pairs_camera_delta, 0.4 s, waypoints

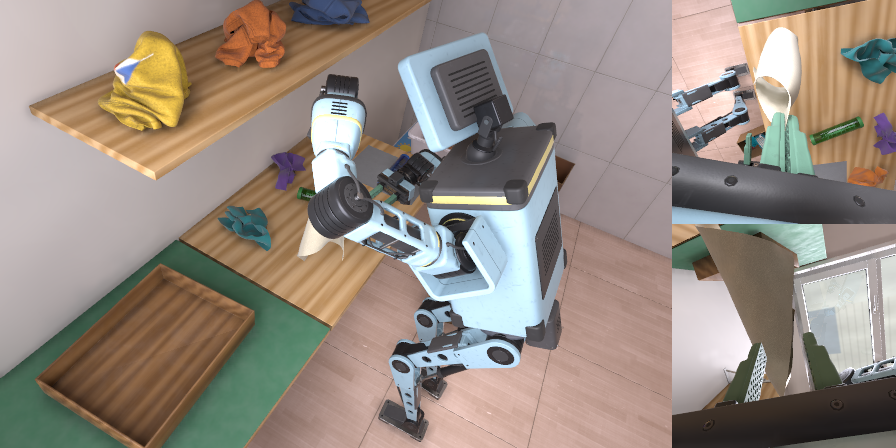R 111 -60 1353, -72 56 -42, 70 55 -46, 40. L -7 -147 1174, -9 71 69, -59 -60 54, 2. Base. Camera 1149, 10 -71 -69

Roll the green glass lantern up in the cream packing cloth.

R: position x=+0 y=+2 z=-6 rotation rx=-0.3 ry=+0.0 rz=+0.6 | L: position x=+0 y=+0 z=+1 rotation rx=+0.4 ry=-5.3 rz=-4.5 grip=-2 | base forward=+0 left=+0 turn_left=+0.0
